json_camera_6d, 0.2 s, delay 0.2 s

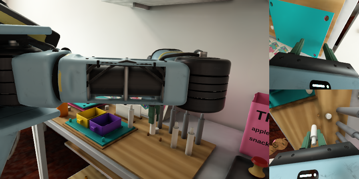R 73 114 694, -4 96 29, 64 -20 75, 21. L -381 -17 1131, 23 97 7, -73 13 67, 66. Base. Camera 417, 5 -96 -29
{"right": {"position": [0.073, 0.114, 0.694], "rotation": [-0.771, -0.212, 0.601, 0.636, -0.201, 0.745], "gripper": 0.021}, "left": {"position": [-0.381, -0.017, 1.131], "rotation": [-0.640, 0.208, -0.740, -0.733, 0.125, 0.669], "gripper": 0.066}, "base": [0.000, 0.000, 0.000]}

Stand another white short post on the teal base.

{"right": {"position": [-0.034, 0.112, 0.672], "rotation": [-0.771, -0.214, 0.600, 0.636, -0.199, 0.746], "gripper": 0.012}, "left": {"position": [-0.382, -0.017, 1.131], "rotation": [-0.640, 0.208, -0.740, -0.733, 0.125, 0.669], "gripper": 0.066}, "base": [0.000, 0.000, 0.000]}
